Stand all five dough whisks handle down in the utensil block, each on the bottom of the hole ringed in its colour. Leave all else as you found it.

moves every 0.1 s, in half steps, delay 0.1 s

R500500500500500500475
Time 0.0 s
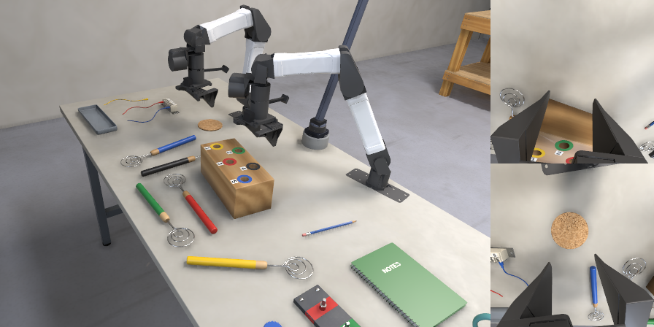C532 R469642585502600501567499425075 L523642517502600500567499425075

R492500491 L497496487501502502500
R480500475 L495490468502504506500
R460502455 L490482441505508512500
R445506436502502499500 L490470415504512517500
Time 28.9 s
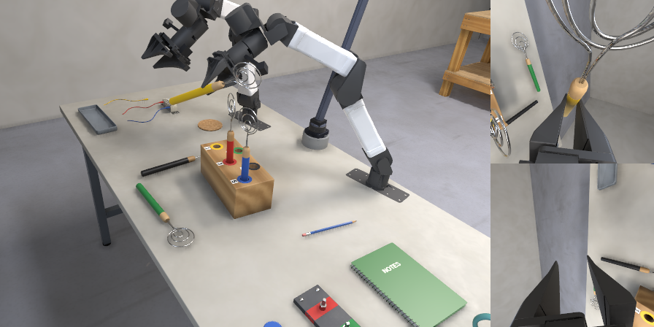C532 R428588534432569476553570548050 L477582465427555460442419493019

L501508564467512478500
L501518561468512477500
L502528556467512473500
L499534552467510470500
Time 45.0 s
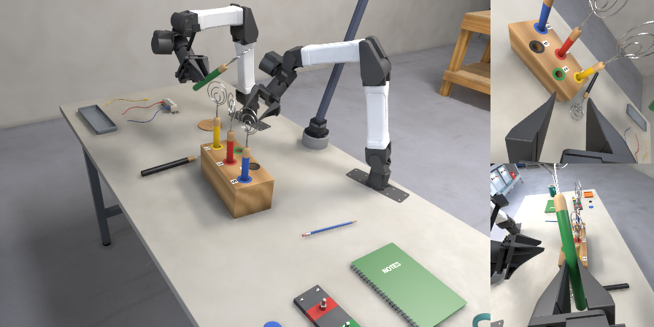C532 R476596525546550427417496445019 L510618514440565452420455540055

R568572483502478480500 L502462519524484529500
R552574472502480480500 L494464508522484526500
R536572465503484479500 L485466497519486523500
R525568467505488481500 L477472488515488521500
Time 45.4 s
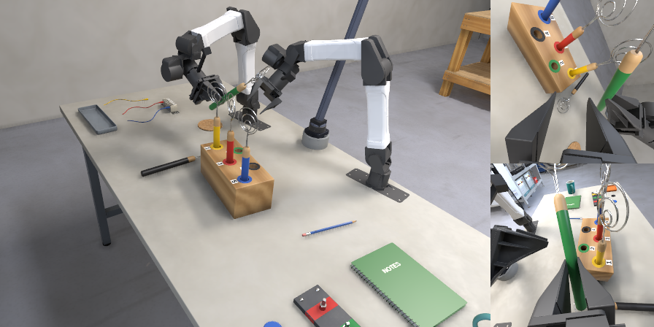C532 R488611521561547436425508434019 L510613517435562455425438524055

R518558472503492482500 L475482476511490517500
R514546476501496486500 L476488471507492512500
R510526484500498490500 L485492479
hold
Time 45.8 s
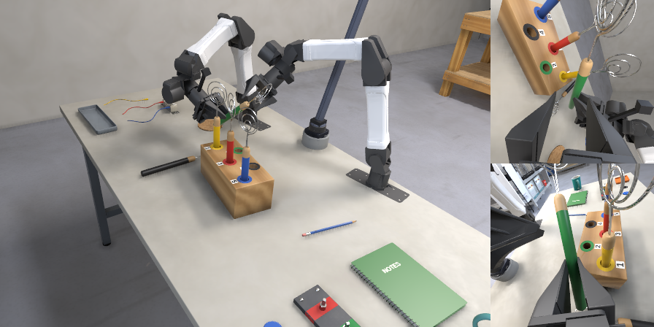C532 R490621517567544441429516431019 L506611514433559455429431516055

L499496496501500502500
R502498496
hold
hold
hold
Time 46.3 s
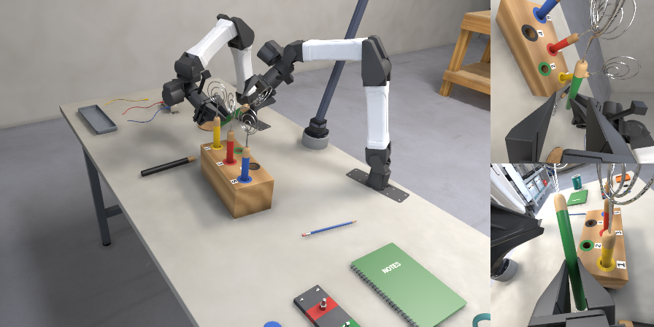C532 R490623516568544441429517431019 L506611513433558455430431515055

L491498489
L482500481501502504500
L480504475
L482506476
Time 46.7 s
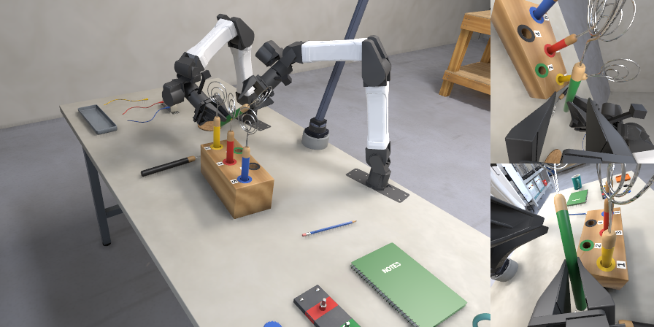C532 R491623516568544441429517431019 L504611511432558455430430515055

L484502477
L486500480503500503500
L490500482
L492502484501502502487
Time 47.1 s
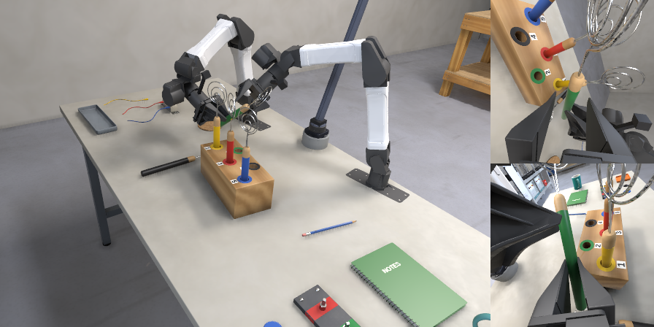C532 R491623516568544441429517431019 L500613507431557455431429515055

L493500485
L495498488501502502460
L498496491501500502460
L501494494501500502480
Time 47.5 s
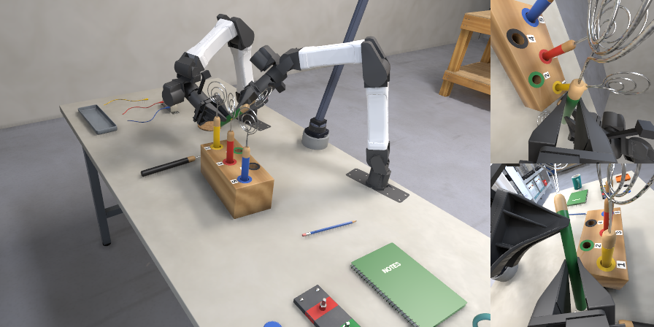C532 R490623516568544441429517431019 L499614504431557455431429515019

hold
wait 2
R503494497498500494527
hold
hold
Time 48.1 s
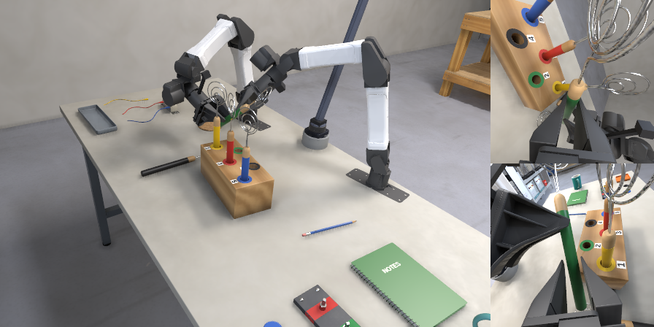C532 R491623516568544441429517431040 L499614504431557455431429515019

hold
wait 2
R491482505499500498500 L509484508497500500500
R480468514498500504500 L518474516493502498500
R465460521496500514500 L515458506484502493500
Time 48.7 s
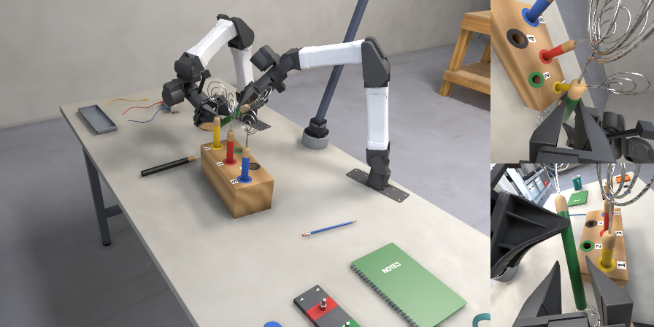C532 R490622517568544441429518431046 L499614505432558455430430516019

R455462527495504522500 L508448491475504489500
R453470525494506531500 L502444477470506486500
R462478520494506534504 L501450473466508481500
R470480514494506534500 L500456469467506478500
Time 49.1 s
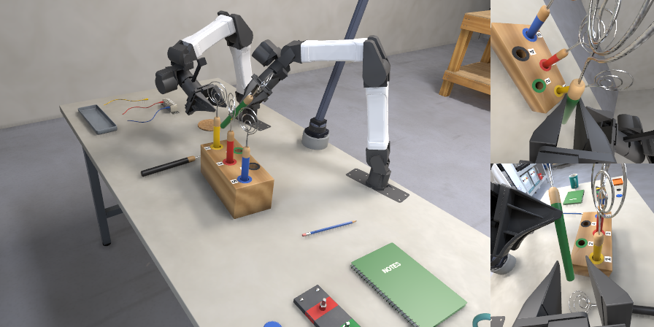C532 R483616521561550439427507432046 L502607504435557450425439527019

R473482512494506531500 L499460464465504477500
R473482512495504525500 L499464467465502477500
R475484510497504521500 L497466471465502477500
R484488506497502515500 L495468478467502478500
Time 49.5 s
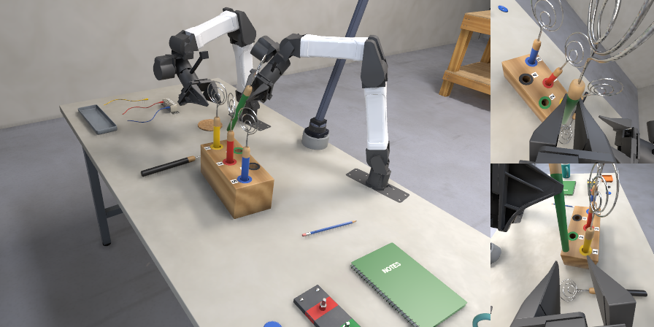C532 R478614523550558436424492435050 L502600499442556441419459542019

L493470479467502478500
L493476482471502480500
L493482482473500483500
R496492501 L494490487477500485500
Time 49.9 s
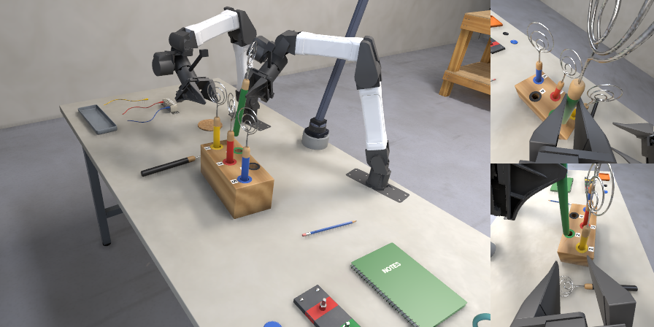C532 R476613524547560435424489436050 L501596495448551432415482550019

L494498489480500488500
L495506491485500491500
L496512493
L498512494493498498500
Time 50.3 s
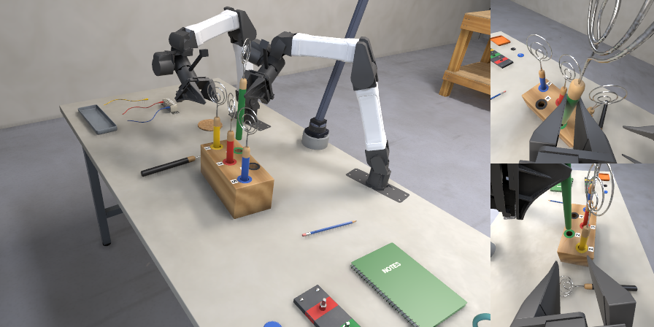C532 R476613524547560435424489436050 L500596494452548427415494552019

hold
L499500496
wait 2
L496508495494498499500
L495516497493498498500
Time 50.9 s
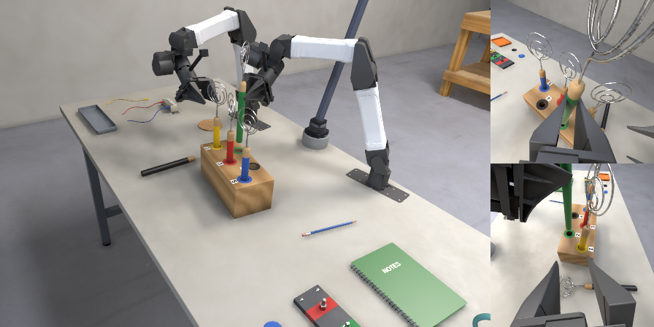C532 R476613524547560435424489436050 L500598494452548426415496552019

L495520497
L498520494
L501518494497500503500
L503514495
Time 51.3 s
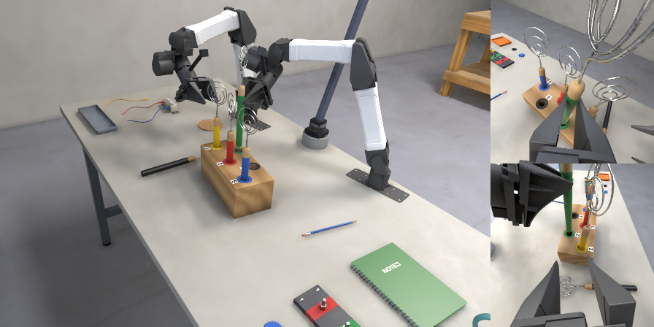C532 R476613524547560435424489436050 L500601494453548426415497552019

L505508493
L505504493499498506500
L505504493
L505506493
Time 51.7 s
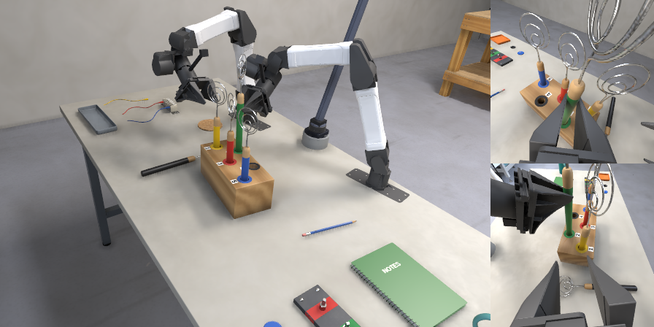C532 R476613524547560435424489436050 L499607494453548426415499553019

L505506493
L505504493
L505496493
hold
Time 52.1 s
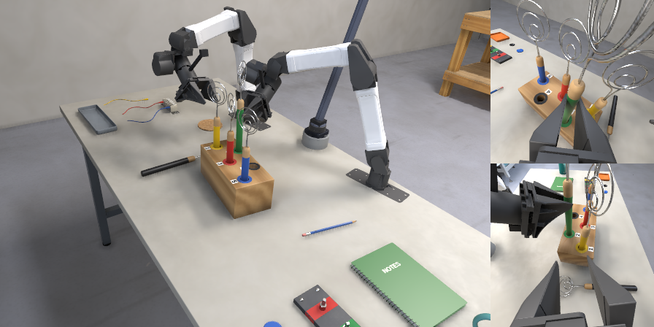C532 R476613524547560435424489436050 L500611494453548426415498553019

hold
L502504496
L500522497500500503500
L499536496500500500500
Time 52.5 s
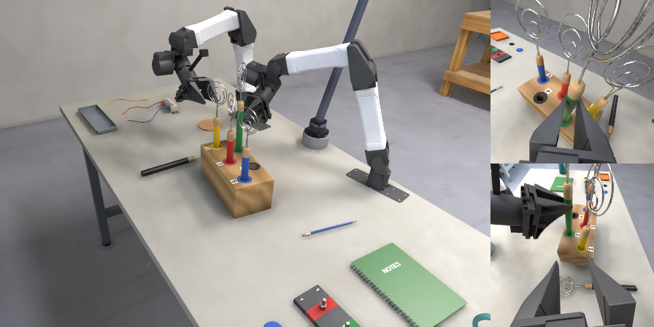C532 R476613524547560435424489436050 L500613494453548426415498553019

L497540497
L497542497
L497546497
L497546497
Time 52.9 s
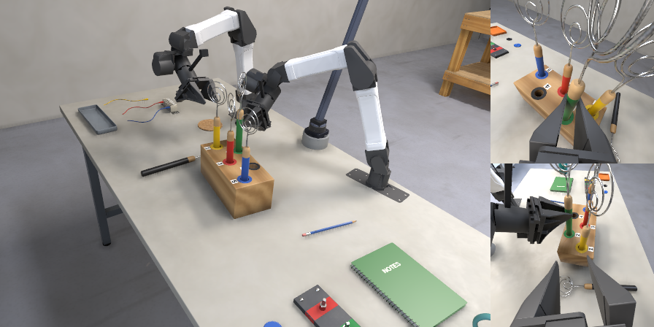C532 R476613524547560435424489436050 L500619494452548426415497553019

L497540497
L499534496
L499530496
L499526496
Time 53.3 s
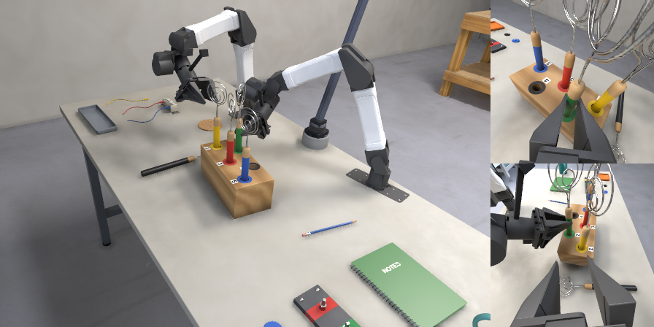C532 R476613524547560435424489436050 L499627494452548426415497553019

L499522496
hold
hold
L500522497499500496523
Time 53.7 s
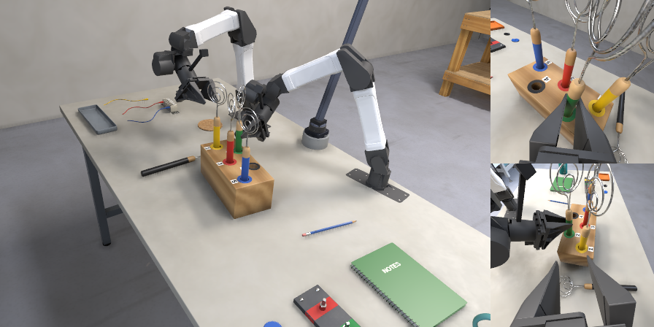C532 R476613524547560435424489436050 L499628494452547426415496553019

hold
hold
hold
hold
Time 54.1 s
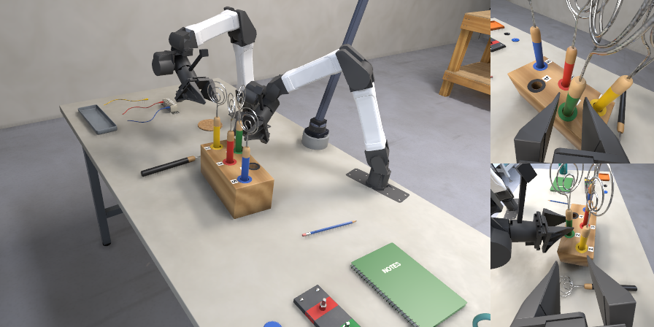C532 R476613524547560435424489436050 L500629494452547426415497553042

L499516496500500497500
hold
hold
hold
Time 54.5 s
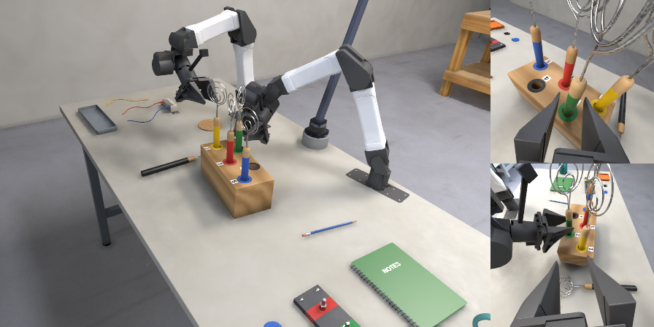C532 R476613524547560435424489436050 L499629494452547426415497553042

R497504500499496511500 L513504515500500497500
R499516496501492520500 L530496527502498499500
R498528494502486527500 L557488513506494501500
R499538493503480532500 L575480485508488504500
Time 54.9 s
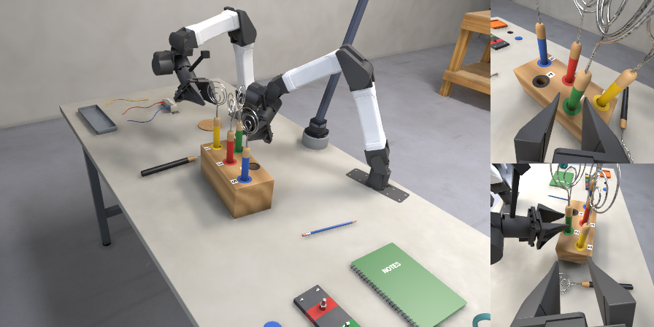C532 R476614524545562436426485434050 L502630496453548426415498552042

R496544493505478535500 L587480452512482505500
R492546494505478537500 L589488429514480504508
R489546493505478537500 L584500413514476501500
R485544491504478536500 L575508402514472499500
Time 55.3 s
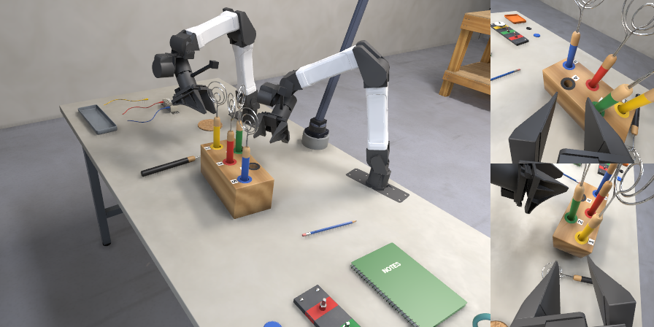C532 R476623523537574444443471423050 L519627486461552424409493541050

R485540491504478536500 L567510399514470499500
R484538490505476537500 L567510396514468499500
R482538491505476537500 L564508395513466500500
R480538491506476536500 L563508397513466500500
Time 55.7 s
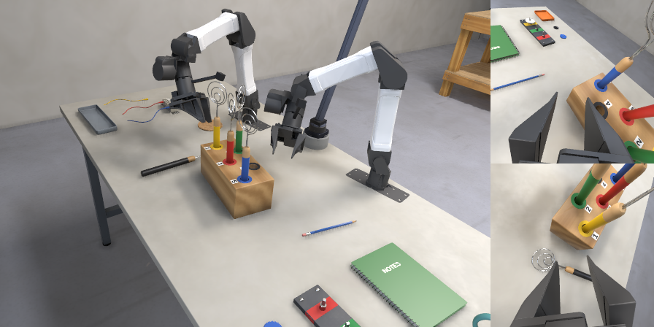C532 R473630522526583451463462415050 L532629466478559422403491521050

R478536492506476536500 L563510397513466500500
R477534491506476536500 L564510398513468500500
R477532491506476536500 L568508400513468500500
R475530489505478535500 L572506405513468503500
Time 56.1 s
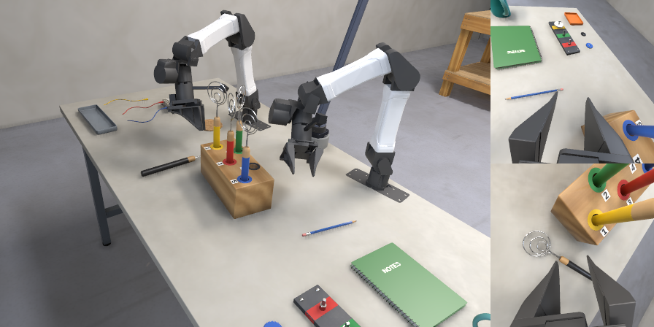C532 R470637521513590458486460410050 L544631446497565424400491496050

R473528489506476536500 L574506408511466504500
R473528489508476535500 L576506409511466504500
R473528489510476534500 L577504411509468505500
R470526489510478534500 L576498409509470508500
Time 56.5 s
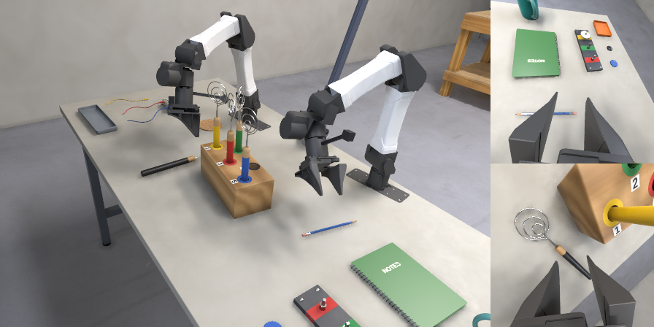C532 R465642520498593463509464407050 L559632428513570430404491473050

R469522487511478535500 L572492408506472511500
R469520484511476535500 L569490407505472512500
R470518483511476535500 L566494410503474510500
R470518483511478535500 L563500412504478507500
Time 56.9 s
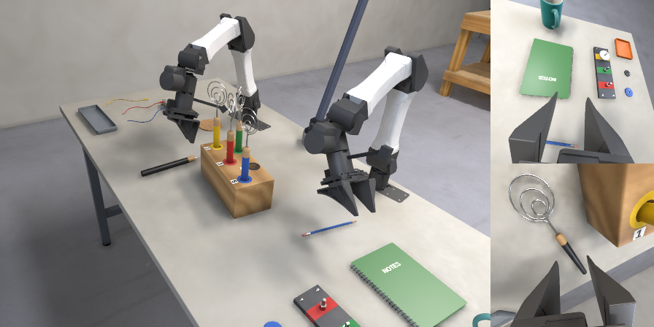C532 R460646519482593469530475408050 L574631411523574437413487453050

R472518484511480532500 L556504423504482507500
R473524486511480530500 L548506432501486507500
R478530489513484525500 L538504443499488506500
R481534492512486521500 L530504452499492506500
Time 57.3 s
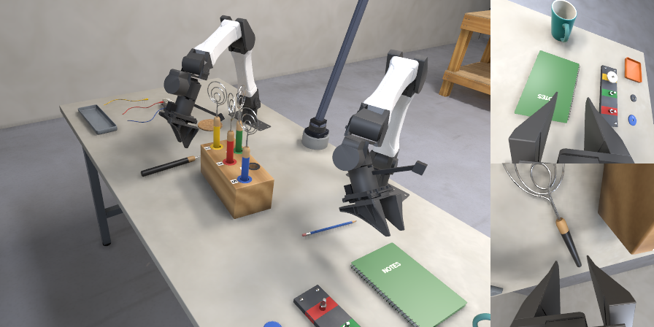C532 R454649516466589471545489412050 L585632397528576441420484443050

R486542496510490515500 L515502467
R490546500509492511500 L504500483
R496536501
L495500494498500501500
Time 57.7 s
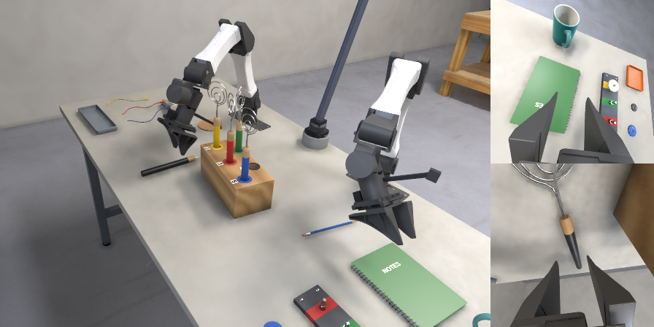C532 R451655515458587474551499414050 L589632393528576442422483440050

R502512499
L496498493
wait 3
R500526500
R500540500501500502500
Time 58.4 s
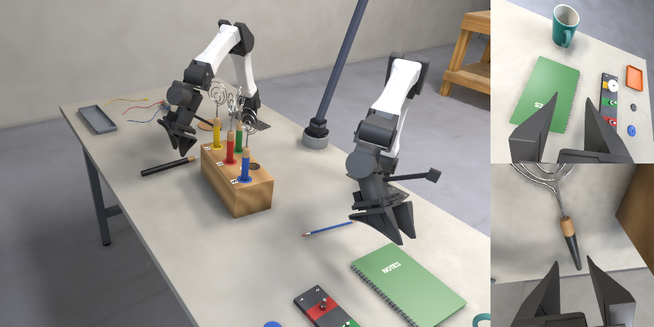C532 R451655515458587474551499414050 L588632393528576442422483440050

R500546503
R499542506502502499492
R500538503
R501536502
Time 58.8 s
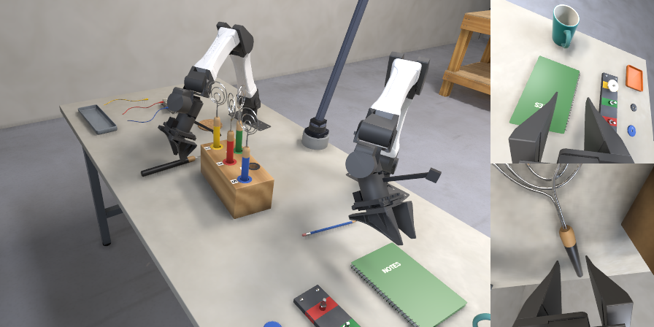C532 R451661515458587474551499414046 L588632393528576442422483440050

R503532503
R504530505
R501526504
R501524504
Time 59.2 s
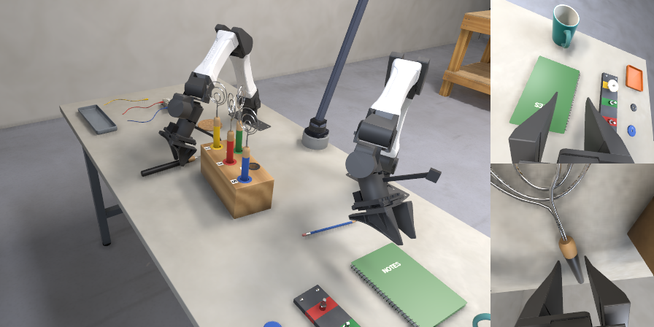C532 R451666515458587474551498414042 L588632393528576442422483440050

R503522503503500500460
R501522504503500500460
R501522507504502499465
hold
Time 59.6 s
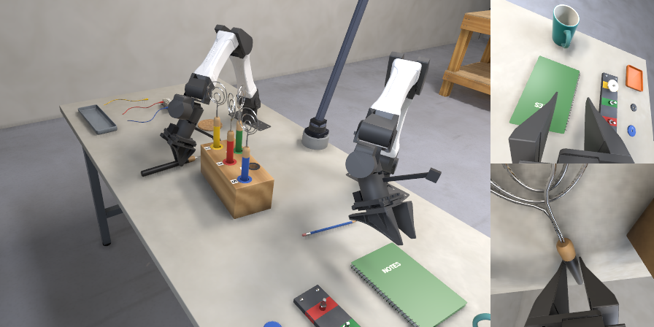C532 R451666514458586472551498414019 L588632393528576442422483440050

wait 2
R499498508504500499500
R497470505504498502500
R493434498501492507500
R483396488497484515500
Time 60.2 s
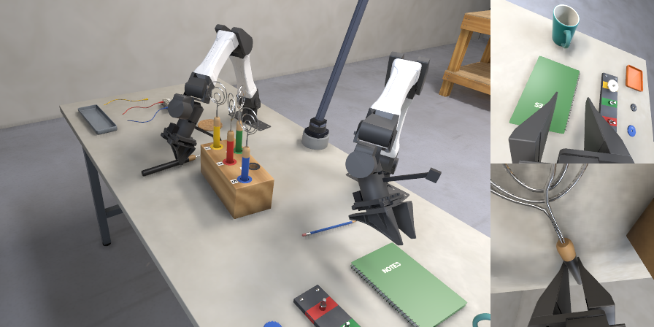C532 R451665515459587474552499415019 L588632393528576442422483440050

R476366483495476522500
R476352486496470527500
R482360491499466527500
R492374496503466526500
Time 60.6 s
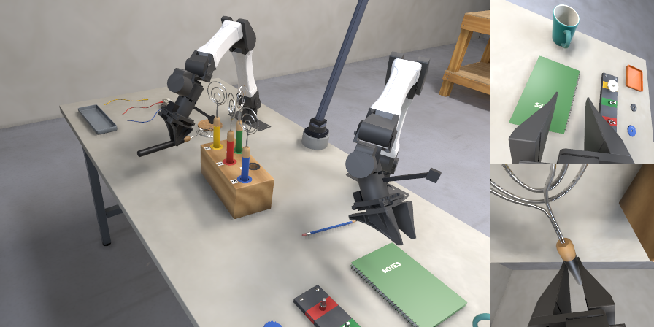C532 R448643514454582466566506425019 L588632393528576442422483440050

R502382499504466527500
R508382501504466527500
R511384501504466527500
R514386501504468527500
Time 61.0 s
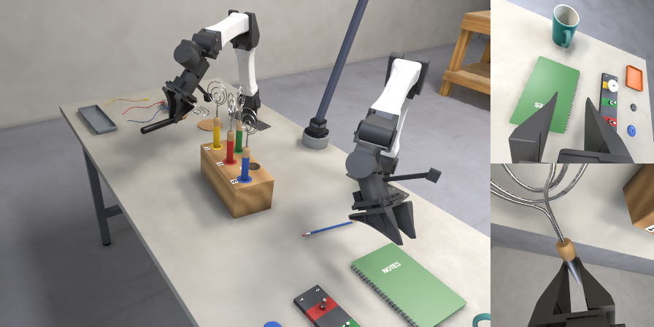C532 R448626513450577460578519440019 L588632393528576442422483440050

R521392501506468529500
R526394500506468529500
R530398499506468529500
R532404497507468528500
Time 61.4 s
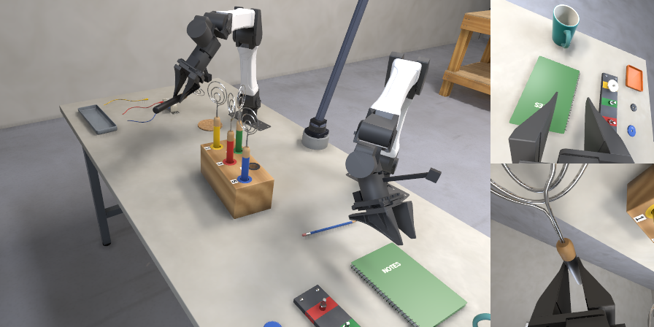C532 R452609513448571453585536460019 L588632392528576442422483440050

R537412495507468528500
R542418491507468528500
R548424489507468528500
R550428485507468528500
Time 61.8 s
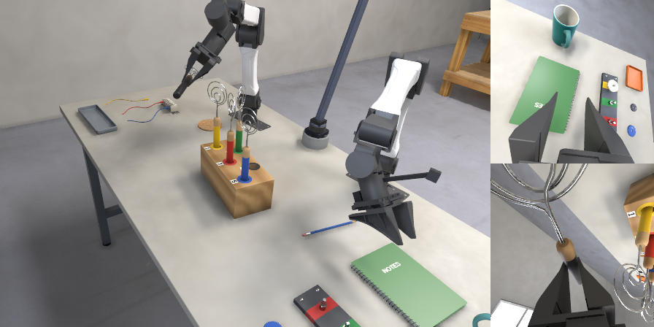C532 R459595511448566446584552483019 L588632392528576442422483440050

R551434484507470528500
R553440482507470528500
R553452482510470528500
R553460480514470527500
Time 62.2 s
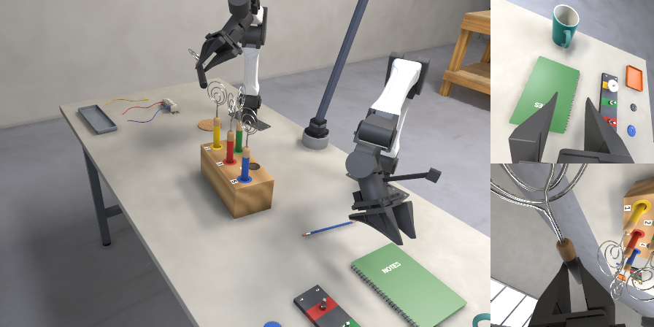C532 R469584508450561439575566503019 L588632392528576442422483440050

R555466478516472529500
R555472476516472529500
R553478477516474529500
R552480475516474529500
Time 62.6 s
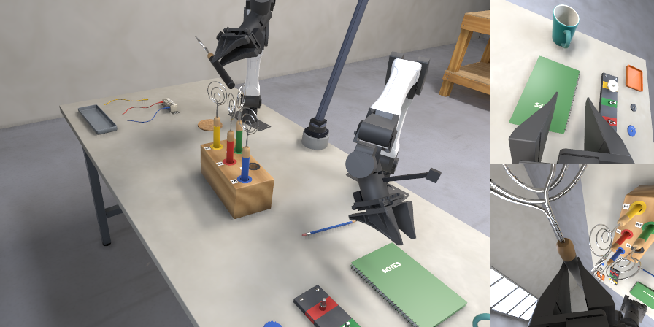C532 R480578504452559435560576525019 L588632392528576442422483440050

R549484475517476530500
R548488476520476530500
R545492476520478530500
R542496476520480530500
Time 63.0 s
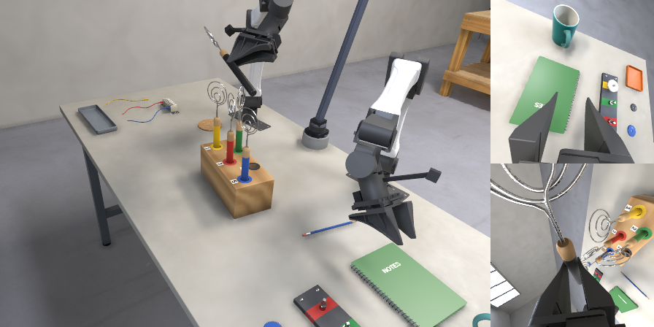C532 R492576499453558434537581545019 L588632392528576442422483440050

R537500475521480532500
R531504475522482533500
R527508476524484532500
R524510475524484532500
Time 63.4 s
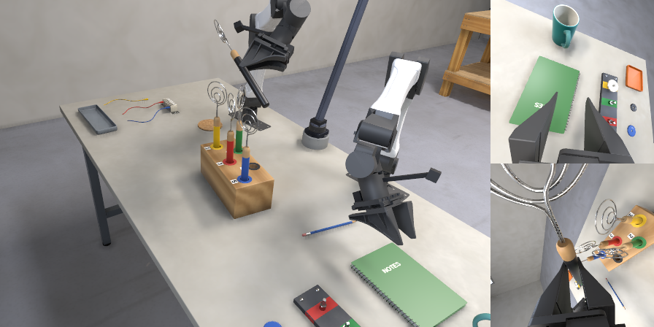C532 R498577494450558436513579560019 L588632392528576442422483440050

R521512475524486532500
R519514476525486534500
R518518475527488532500
R517520476527488532500
